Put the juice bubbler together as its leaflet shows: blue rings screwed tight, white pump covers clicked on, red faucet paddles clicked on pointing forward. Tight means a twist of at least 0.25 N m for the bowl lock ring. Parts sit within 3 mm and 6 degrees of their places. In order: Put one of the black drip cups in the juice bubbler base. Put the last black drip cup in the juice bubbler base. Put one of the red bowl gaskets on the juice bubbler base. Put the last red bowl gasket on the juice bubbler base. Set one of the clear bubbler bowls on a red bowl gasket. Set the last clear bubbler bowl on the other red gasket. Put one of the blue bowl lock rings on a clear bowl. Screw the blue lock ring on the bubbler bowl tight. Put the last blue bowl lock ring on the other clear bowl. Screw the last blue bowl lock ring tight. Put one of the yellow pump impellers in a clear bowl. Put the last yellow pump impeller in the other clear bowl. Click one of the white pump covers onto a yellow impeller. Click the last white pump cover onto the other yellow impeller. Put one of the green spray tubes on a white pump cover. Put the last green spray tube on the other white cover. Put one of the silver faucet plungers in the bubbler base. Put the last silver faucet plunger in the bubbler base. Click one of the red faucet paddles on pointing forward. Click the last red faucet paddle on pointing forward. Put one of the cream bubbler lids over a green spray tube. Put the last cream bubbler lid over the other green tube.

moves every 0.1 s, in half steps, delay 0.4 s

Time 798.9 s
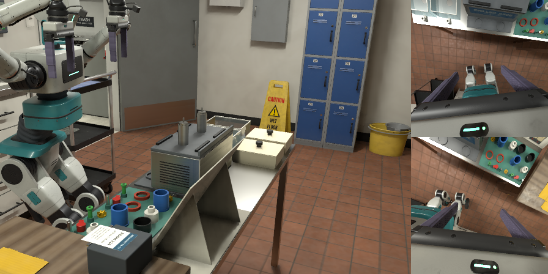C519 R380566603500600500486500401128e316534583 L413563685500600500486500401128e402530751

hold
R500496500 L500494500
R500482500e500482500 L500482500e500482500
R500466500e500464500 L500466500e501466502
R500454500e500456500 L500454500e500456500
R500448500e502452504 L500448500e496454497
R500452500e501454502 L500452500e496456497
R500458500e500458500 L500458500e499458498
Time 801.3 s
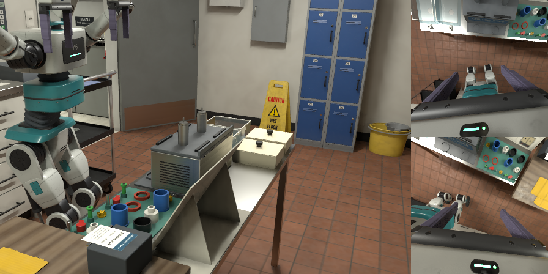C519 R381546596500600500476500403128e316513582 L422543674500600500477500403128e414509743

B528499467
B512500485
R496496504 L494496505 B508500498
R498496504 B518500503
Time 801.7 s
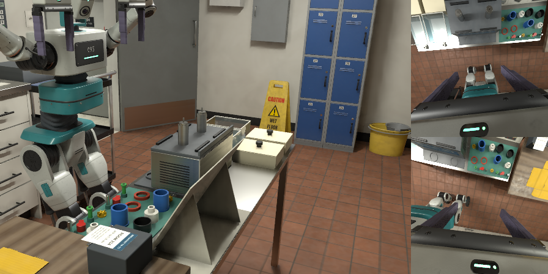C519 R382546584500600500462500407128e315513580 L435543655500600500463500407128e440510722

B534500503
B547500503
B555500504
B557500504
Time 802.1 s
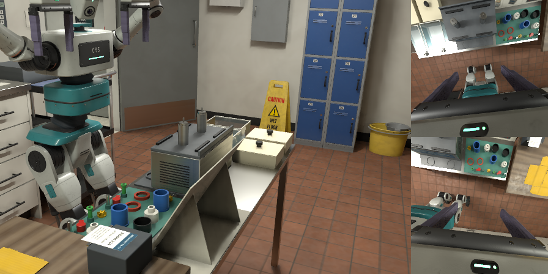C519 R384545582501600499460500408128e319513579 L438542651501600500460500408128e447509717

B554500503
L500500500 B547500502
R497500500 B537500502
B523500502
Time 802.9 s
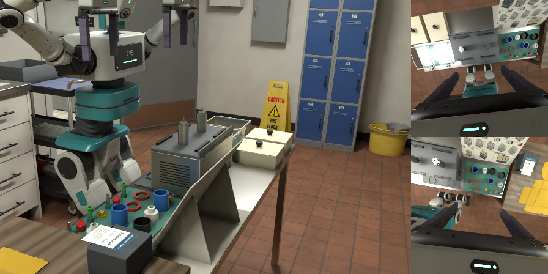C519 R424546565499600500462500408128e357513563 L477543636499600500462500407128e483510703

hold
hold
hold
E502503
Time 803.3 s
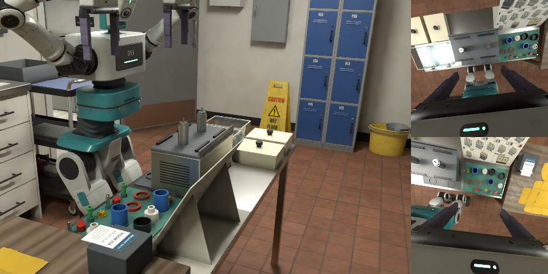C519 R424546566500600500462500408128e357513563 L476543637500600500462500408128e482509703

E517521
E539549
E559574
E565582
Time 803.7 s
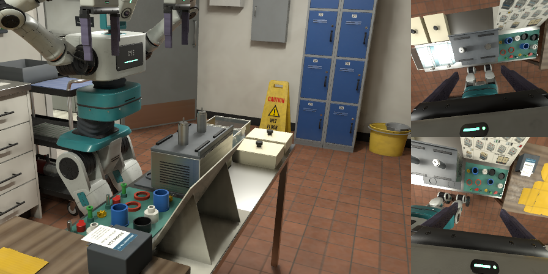C519 R424546566500600500462500408128e357513563 L477543637500600500462500407128e483509703

E554568
hold
hold
hold
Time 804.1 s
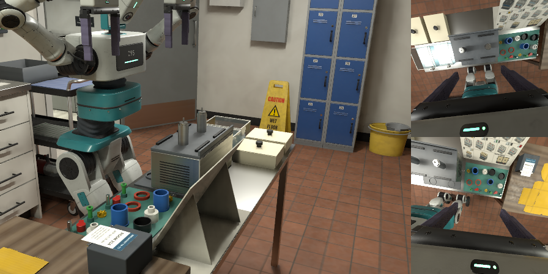C519 R424546566500600500462500408128e357513563 L477543637500600500462500407128e483509703

hold
hold
hold
hold
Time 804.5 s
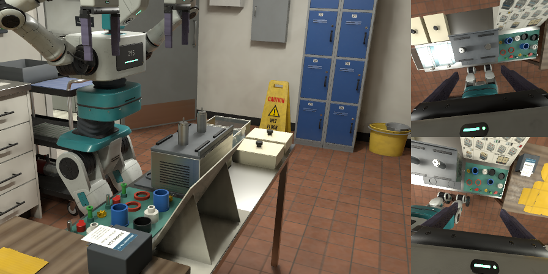C519 R424546566500600500462500408128e357513563 L477543637500600500462500407128e483509703

hold
L499502498
L497504497497498503500
L495508493494494507500e505500511
L494510492493492510500e505496515
L492510491492490512500e508498518
L488512488489486516500e510498524
L487516486488484518500e512500527
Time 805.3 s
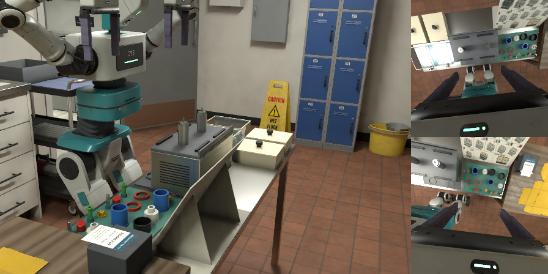C519 R424546566500600500462500408128e357513563 L476544636497600497465496406128e483510704

L484516483487480521500e513502529
L481514482487476525500e514502533
L480512480486472532500e515502539
L482510479486466537500e516504546
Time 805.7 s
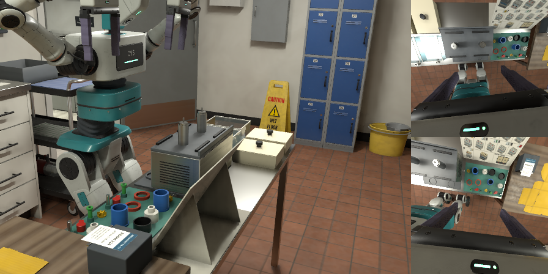C519 R424546566500600500462500408128e357513563 L473547633485598488476485404128e485509709

L483508477485460541500e516506547
L489502474487456545500e514506553
L497496473487450551500e513508555
L510490472488444558500e513512560
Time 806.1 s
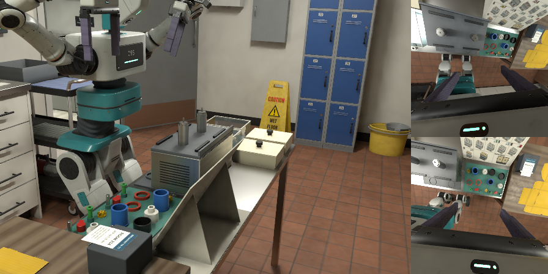C519 R424546566500600500462500408128e357513563 L469550629469592475500474404128e488510718

L525486472490438563500e512514562
L544484472492432567500e511516565
L568486477492426571500e508518568
L594494485494420577500e504520570
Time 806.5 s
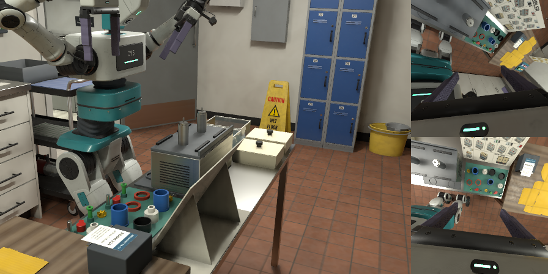C519 R424546566500600500462500408128e357513563 L470549622450569447553476419128e491512729

L621506497498416581500e502524569
L644526516500412585500e500526570
L661548539501406591500e494528572
L669568566501402598500e490530572
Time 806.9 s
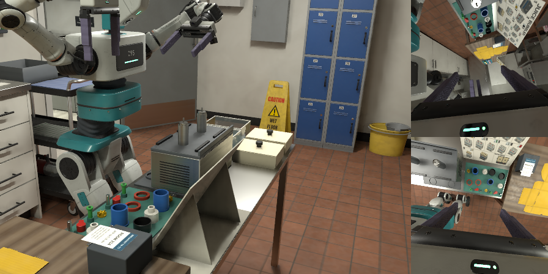C519 R424546566500600500462500408128e357513563 L487547618460539417592518464128e493515744

L666580589500404600500e487530569
L648580603496408600500e485528561
L626576609492414597500
L600574609489420594500
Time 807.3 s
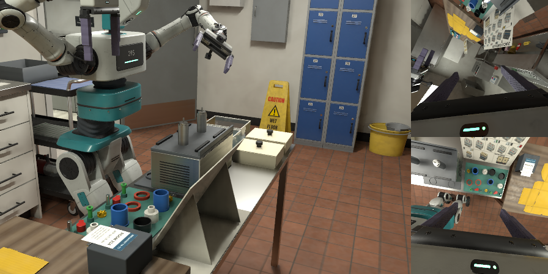C519 R424546566500600500462500408128e357513563 L522559629505526403558578524128e492522760

L578578610485422591500e482526545
L559586616484422592500e483530542
L542600626486420593500e483528540
L526596629494422586500e483526536
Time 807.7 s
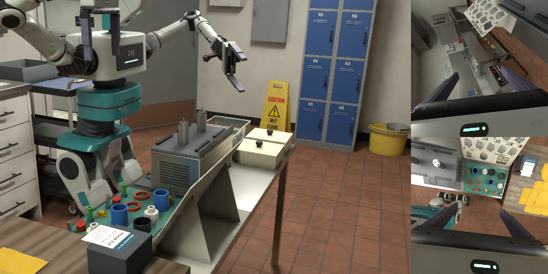C519 R424546566500600500462500408128e357513563 L548576653542538417470592527128e488527772

L513586625502428574500e486524528
L506568618508436558500e487518521
L498552610510442548500e491516515
L491542604512446543500e493516514
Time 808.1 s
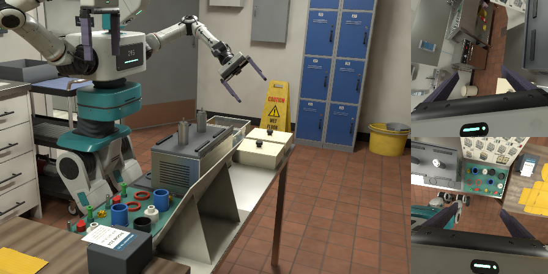C519 R424546566500600500462500408128e357513563 L555598681550564442416551483128e484534781

L482534599513450540500e494514511
L472528591512454538500e493512510
L464522583513458534500e493512510
L461518576512462532500e493510510
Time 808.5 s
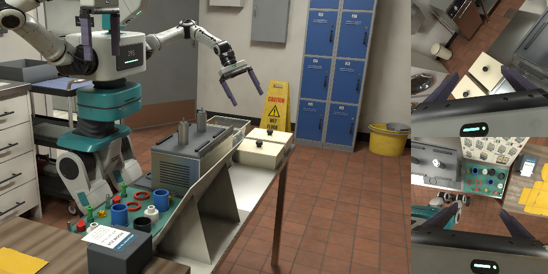C519 R424545566500600500462500408128e357513563 L553609705542585468418521447128e481538786

L461512570511464530500e496508506
L463508560512468527500e496508506
L463504551510472524500
L465502546509476520500
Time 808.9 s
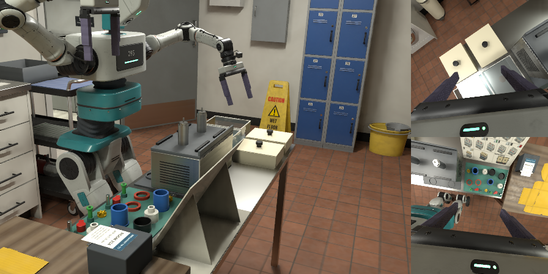C519 R424545566500600500462500408128e357513563 L544615723525596485435505424128e479542789

L469498540508480518500
L472498532507484516500
L477498523506488513500
L481498517504490509500
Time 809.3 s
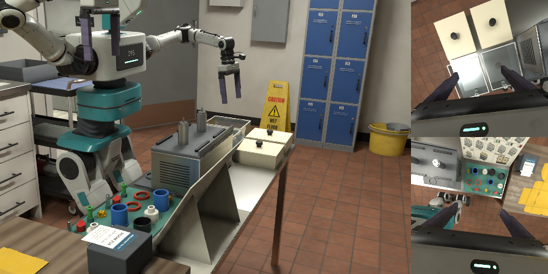C519 R424546566500600500462500408128e357513563 L536616733511599494450501414128e477544791

L488498512504494505500
L495500504503498503500
L500500500
hold
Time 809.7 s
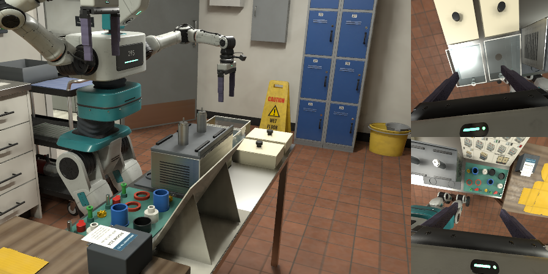C519 R424546566500600500462500408128e357513563 L531615739501600499460500408128e476544792

hold
hold
hold
R503502503504502498500
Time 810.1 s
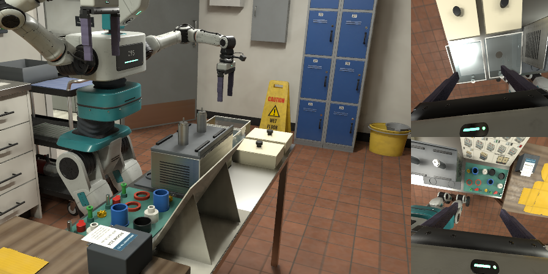C519 R424546566500600500462500408128e357513563 L530615739500600500460500408128e477544792

R508506508507506495500
R511508510510510493500e491506500
R513510514514512492500e487506501
R517510519518516490500e487508499
R523512523521518489500e486512497
R527510527527522486500e483516496
R531508530530526485500e481520497
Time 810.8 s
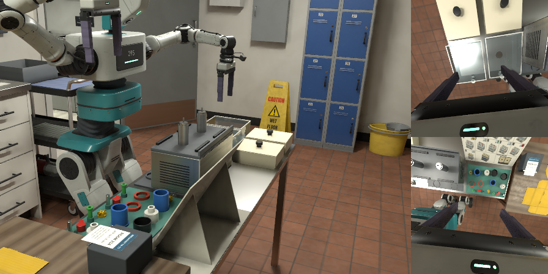C519 R425547568504600506457507410128e356514562 L530615739500600500460500408128e477544792

R536502532535530485500e481522495
R542496536541534484500e481524495
R546490536548536485500e478526494
R549484533553540486500e480530494
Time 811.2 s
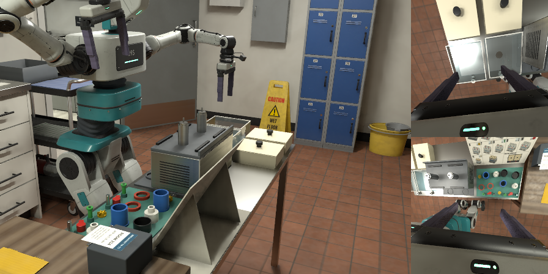C519 R432549574517595524443530423128e352518562 L530615739500600500460500408128e477544792

R552474530558542488500e480532494
R556464524564544492500e482534493
R559454516571546493500e483536492
R561448504577546497500e485538491
